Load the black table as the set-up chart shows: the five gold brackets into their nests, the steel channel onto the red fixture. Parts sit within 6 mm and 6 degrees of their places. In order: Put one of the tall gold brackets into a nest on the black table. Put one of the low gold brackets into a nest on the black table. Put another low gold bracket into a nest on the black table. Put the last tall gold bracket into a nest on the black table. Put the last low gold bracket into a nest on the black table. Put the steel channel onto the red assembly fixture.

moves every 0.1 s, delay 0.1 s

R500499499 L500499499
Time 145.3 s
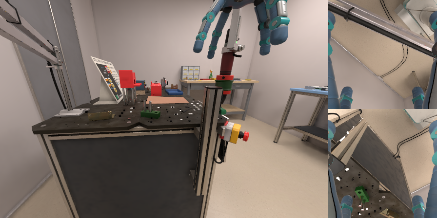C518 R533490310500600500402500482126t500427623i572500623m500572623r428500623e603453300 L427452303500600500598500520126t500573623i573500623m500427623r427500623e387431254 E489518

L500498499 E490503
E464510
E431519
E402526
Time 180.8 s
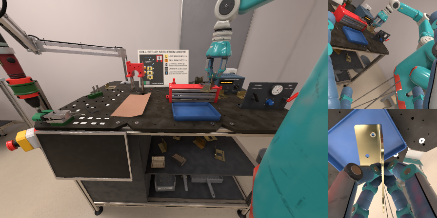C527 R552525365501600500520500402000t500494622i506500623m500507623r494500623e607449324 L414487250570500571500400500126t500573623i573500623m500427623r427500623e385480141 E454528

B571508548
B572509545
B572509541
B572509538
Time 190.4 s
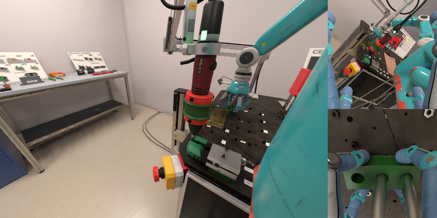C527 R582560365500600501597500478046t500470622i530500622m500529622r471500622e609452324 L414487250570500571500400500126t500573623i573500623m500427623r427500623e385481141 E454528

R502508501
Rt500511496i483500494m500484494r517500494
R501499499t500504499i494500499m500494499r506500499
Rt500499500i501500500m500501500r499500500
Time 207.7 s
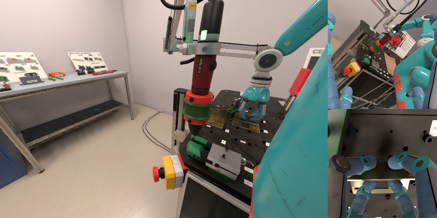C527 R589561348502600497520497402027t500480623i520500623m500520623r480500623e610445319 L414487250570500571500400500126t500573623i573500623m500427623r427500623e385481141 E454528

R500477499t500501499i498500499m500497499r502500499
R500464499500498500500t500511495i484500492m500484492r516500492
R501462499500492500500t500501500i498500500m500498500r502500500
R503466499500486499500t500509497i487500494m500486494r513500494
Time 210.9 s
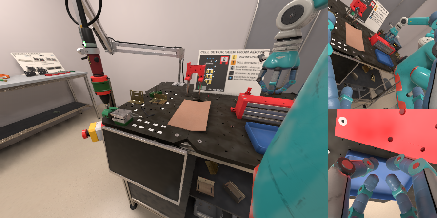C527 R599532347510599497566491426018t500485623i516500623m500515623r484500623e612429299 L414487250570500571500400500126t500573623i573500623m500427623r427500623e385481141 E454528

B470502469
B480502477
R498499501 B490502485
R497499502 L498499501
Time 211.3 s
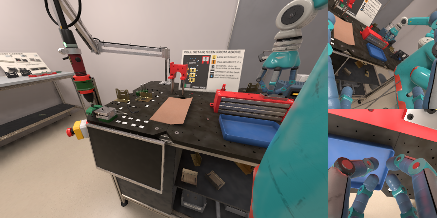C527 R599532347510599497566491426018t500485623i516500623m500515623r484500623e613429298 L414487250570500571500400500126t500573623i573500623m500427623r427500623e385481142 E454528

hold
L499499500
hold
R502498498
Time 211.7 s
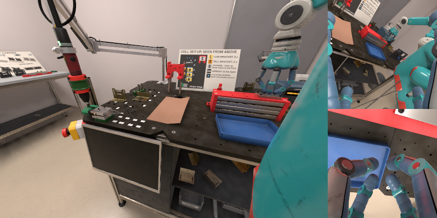C527 R599532347511599497566490426018t500485623i516500623m500515623r484500623e612429299 L414487250570500571500400500126t500573623i573500623m500427623r427500623e385481141 E454528

hold
hold
hold
hold
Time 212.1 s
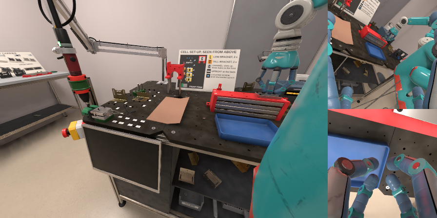C527 R599532347510599497566491426018t500485623i516500623m500515623r484500623e612428299 L414487250570500571500400500126t500573623i573500623m500427623r427500623e385481141 E454528

R508496506499492499500 B500500500
R515493513498484498500 L500499500
R518492516498482498500
R519492516498482498500
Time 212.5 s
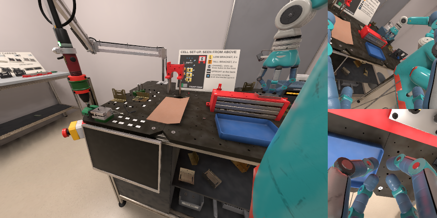C527 R602531350512599497574488434018t500485623i516500623m500515623r484500623e612429300 L414487250570500571500400500126t500573623i573500623m500427623r427500623e385481141 E454528

R519492515497481498500
R518493515497481498500
R518493516497481498500
R519494516497481497500
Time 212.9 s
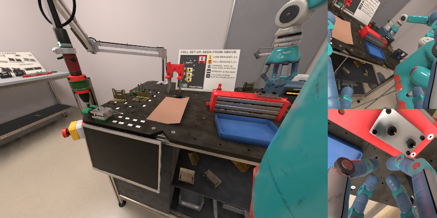C527 R610528357516599496589484457018t500485623i516500623m500515623r484500623e613431301 L414487250570500571500400500126t500573623i573500623m500427623r427500623e385481141 E454528

R519495516496482497500
R519496516496482498500
R519497517496481498500
R519498516496481498500
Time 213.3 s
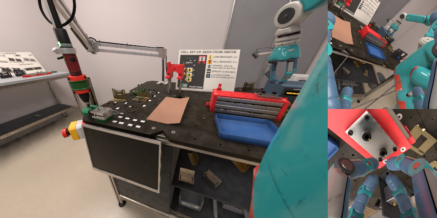C527 R617527363521598496596479480018t500485623i516500623m500515623r484500623e614434305 L414487250570500571500400500126t500573623i573500623m500427623r427500623e385481141 E454528

R519499516496482498500
R520500516496482497500
R519502516496482497500
R519503516495482498500
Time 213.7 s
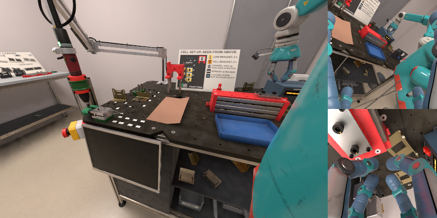C527 R627527370525597495596475512018t500485623i516500623m500515623r484500623e613438309 L414487250570500571500400500126t500573623i573500623m500427623r427500623e385481141 E454528

R519503516495482498500
R519503516495481498500
R518505515495481498500
R517508514495483497500
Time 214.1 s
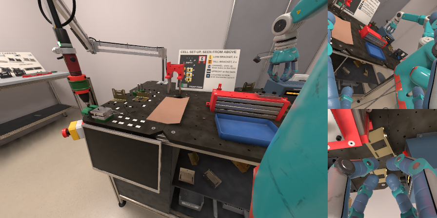C527 R635529377530595495588475539018t500485623i516500623m500515623r484500623e612444315 L414487250570500571500400500126t500573623i573500623m500427623r427500623e385481141 E454528

R512514510495486498500
R506519505496489498500
R502513501498493499500
hold
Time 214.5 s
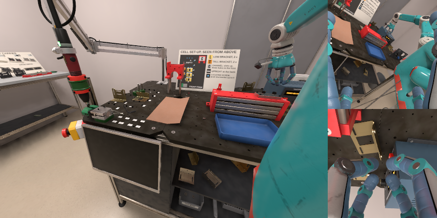C527 R640535382533594495577476559018t500485623i516500623m500515623r484500623e610450321 L414487250570500571500400500126t500573623i573500623m500427623r427500623e385481141 E454528

hold
hold
R506515494501497506500
R513532489501493512500
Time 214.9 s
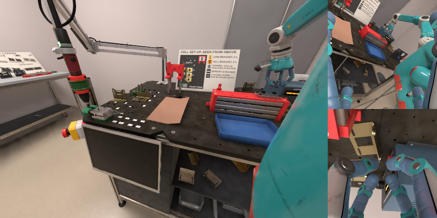C527 R640536382534594495575476561018t500485623i516500623m500515623r484500623e610450321 L414487250570500571500400500126t500573623i573500623m500427623r427500623e385481141 E454528

R516540488502492513500
R513541491503492512500t500504500i496500500m500496500r504500500
R508536495502495507500t500505500i495500500m500495500r505500500
R504528499t500505500i495500500m500495500r505500500
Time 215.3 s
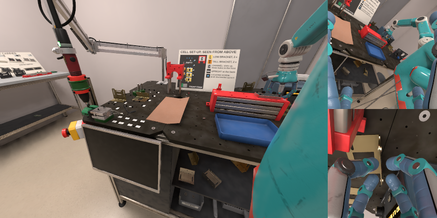C527 R645550378519598499572486568018t500485623i516500623m500515623r484500623e610456324 L414487250570500571500400500126t500573623i573500623m500427623r427500623e385481141 E454528

R502515500t500505500i494500500m500494500r505500500
R501504499t500499500i495500500m500495500r505500500
Rt500499500i494500500m500494500r505500500
Rt500500499i498500499m500498499r503500499
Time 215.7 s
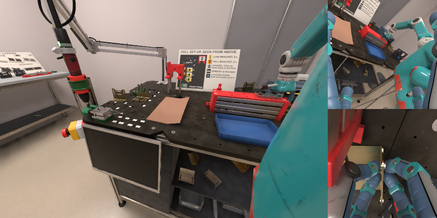C527 R646561377515599501571489570006t500490623i510500624m500510624r490500624e609462327 L414487250570500571500400500126t500573623i573500623m500427623r427500623e385481141 E454528

R500499500t500515492i481500487m500481487r519500487
Rt500526482i467500469m500467469r533500470
R500496500t500525481i466500467m500465467r534500467
R500481500t500521485i469500474m500469473r530500474
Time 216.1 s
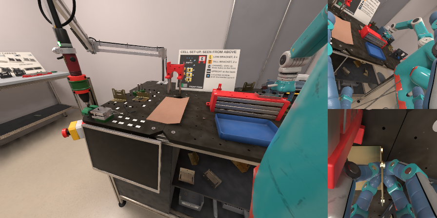C527 R646561377515599501571489570002t500492622i507500623m500507623r492500623e609462327 L414487250570500571500400500126t500573623i573500623m500427623r427500623e385481141 E454528

R499465500i470500474
R497454499500501500500
R493450498500503500500t500522483i468500471m500468470r532500471
R483452498500506500500t500524480i465500466m500465465r535500466
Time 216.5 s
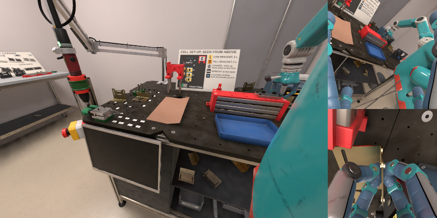C527 R646549377515599501571488569000t500493621i506500622m500506622r493500622e611454323 L414487250570500571500400500126t500573623i573500623m500427623r427500623e385481141 E454528

R472458497500508500500t500527477i463500461m500462460r537500461
R461467497499509500500t500528475i462500458m500461457r538500458e504481482
R455475497499510500500t500527476
R453480497500510500500m500462458
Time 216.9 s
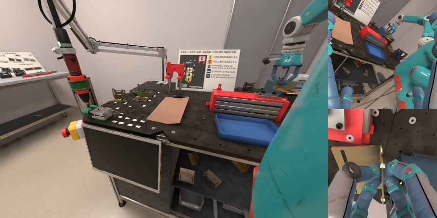C527 R634532376516599499578488561000t500494621i506500622m500506622r493500622e612443314 L414487250570500571500400500126t500573623i573500623m500427623r427500623e385481141 E454528

R452483496500510500500i462501459
R451486495500509500500
R450490495500509500500
R450494496500510499500
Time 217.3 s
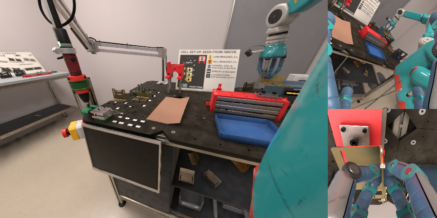C527 R614525375516599498586487549000t500494621i506500622m500506622r493500622e612438311 L414487250570500571500400500126t500573623i573500623m500427623r427500623e385481141 E454528

R449499496499510499500
R449503496499510500500
R450505496500509500500
R452507496500509500500
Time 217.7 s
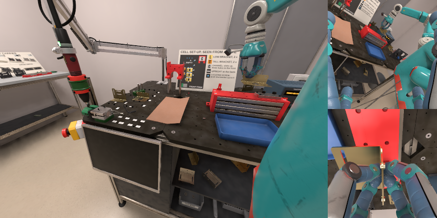C527 R592525373516599495592487536000t500494621i506500622m500506622r493500622e610441315 L414487250570500571500400500126t500573623i573500623m500427623r427500623e385481141 E454528

R454508496500509500500
R461507497500508499500i463501460r538501458
R469505498500506499500i463501460r538501458
R482502498i463501460r538501458
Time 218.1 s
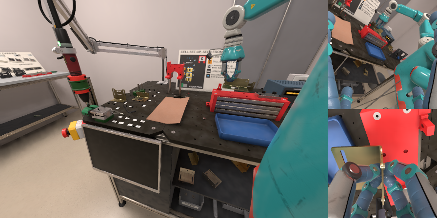C527 R572528372516598494596486524000t500494621i506500622m500506622r493500622e607448324 L414487250570500571500400500126t500573623i573500623m500427623r427500623e385481141 E454528

Ri463501460r538501458
Ri463501460r538501458
R501498500i463502460r538501458
Ri463502460r538502458 B501500501
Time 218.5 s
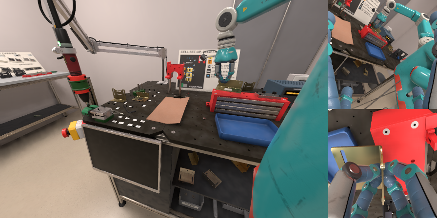C527 R567529372516598493597486522000t500494621i506500622m500506622r493500622e606451326 L414487250570500571500400500126t500573623i573500623m500427623r427500623e385481141 E454528

Ri463502460r538502458 B506500510
Ri463502460r538502458 B515500527
R498499501i463502460r538502458 L498499500 B525501545
R496499501i463502460r538502458 B532501558
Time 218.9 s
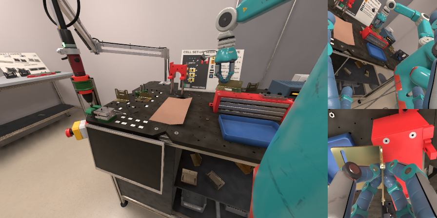C527 R567529372516599493597486522000t500494621i506500622m500506622r493500622e605451326 L414487250570500571500400500126t500573623i573500623m500427623r427500623e384481141 E454528

R497498501i463502460r538502458 B535501564
Ri463502460r538502458 L501499499 B534503561
Ri463502460r538502458 B529504547
Ri463502460r538502458 B521506524
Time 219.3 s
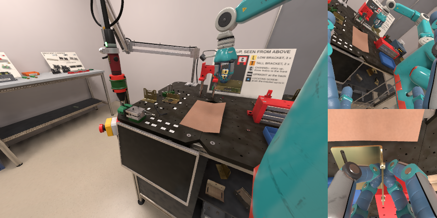C527 R567529372516598493597486522000t500494621i506500622m500506622r493500622e602451330 L414487250570500571500400500126t500573623i573500623m500427623r427500623e386481138 E454528

R503498498i463502460r538502458 L502497499 B510507501
R506498497i463502460r538502458 L504497499
Ri463502460r538502458
Ri463502460m500462457r538502457
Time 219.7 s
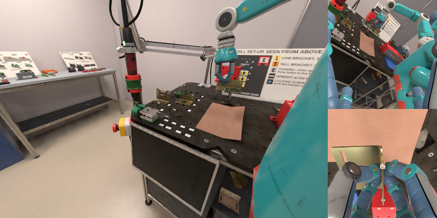C527 R568529372516598493597486522000t500494621i506500622m500506622r493500622e606451325 L414487250571500571500400500126t500573623i573500623m500427623r427500623e385480141 E454528

Ri463502460r538502457
Ri463502460r538502457
Ri463502460r538502457
Ri463502460r538502457 L502497498
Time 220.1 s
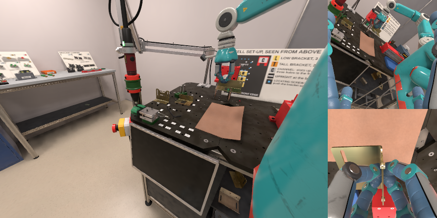C527 R567530372516598493596486522000t500494621i506500622m500506622r493500622e607451325 L414487250570500571500400500126t500573623i573500623m500427623r427500623e385481141 E454528

R500498500i463502460r538502457
Ri463503460r538502457
R498499501t500527477i463503460r538502458 B500500500
R487500505i463503460r538502458
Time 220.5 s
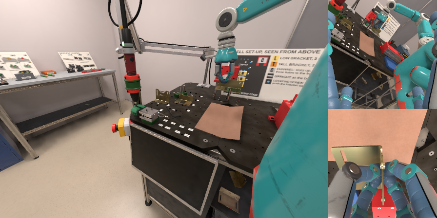C527 R567529372516598493597486522000t500494621i506500622m500506622r493500622e606451326 L414487250570500571500400500126t500573623i573500623m500427623r427500623e385481141 E454528

R472502512i463503460r538502457 L500499500
R463503516i463503460r538502457
R458504518i463503460r538503457
R456504519500501499500i463503460r538503457
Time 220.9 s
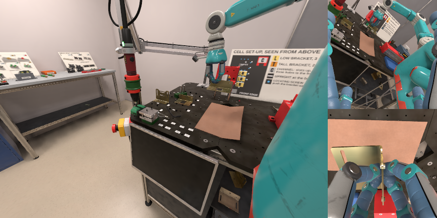C527 R557531376516598493597486522000t500494621i506500622m500506622r493500622e601459333 L414487250570500571500400500126t500573623i573500623m500427623r427500623e385481141 E454528

R456504519i463503460r538503457
R456504519i463503460r538503457
R456505519501500500500i463503460r538503457
R456506519i463503460r538503457
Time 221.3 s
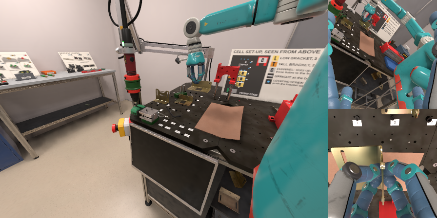C527 R538534385517598492597485521000t500494621i506500622m500506622r493500622e586473343 L414487250570500571500400500126t500573623i573500623m500427623r427500623e385481141 E454528

R458509518i463503460r538503457
R468519513501501500500i463503460r538503457
R480530508i463503460r538503457
R491532504i463503460r538503457
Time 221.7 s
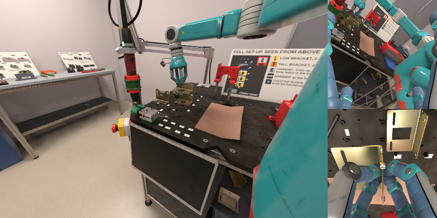C527 R521539392517598493597485520000t500494621i506500622m500506622r493500622e567481348 L414487250570500571500400500126t500573623i573500623m500427623r427500623e385481141 E454528

R498527501i463503460r538503457
R501515500i463503460r538503457
R501504499i463503460r538503457
Rt500526477i463503460r538503457
